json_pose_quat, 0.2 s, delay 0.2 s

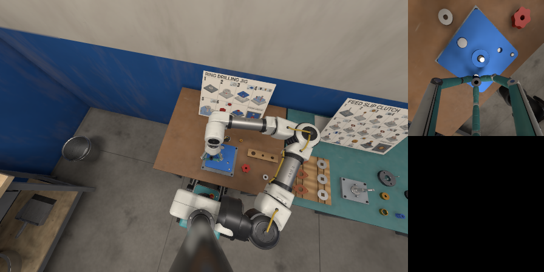R 289 35 90, -10 -3 -99, -96 -24 11, 21, tips 0 -16 198, 15 9 199, -15 8 199. Base. Camera 86 13 953, 34 11 -93, 30 -95 0
{"arm": {"position": [0.289, 0.035, 0.090], "rotation": [0.043, 0.788, -0.614, -0.033], "gripper": 0.021, "thumb": [0.000, -0.016, 0.198], "index": [0.015, 0.009, 0.199], "middle": [-0.015, 0.008, 0.199]}, "base": [0.000, 0.000, 0.000]}

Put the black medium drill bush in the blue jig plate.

{"arm": {"position": [0.289, 0.034, 0.081], "rotation": [0.037, 0.788, -0.614, -0.035], "gripper": 0.006, "thumb": [0.000, -0.005, 0.195], "index": [0.001, 0.001, 0.194], "middle": [0.000, 0.000, 0.194]}}
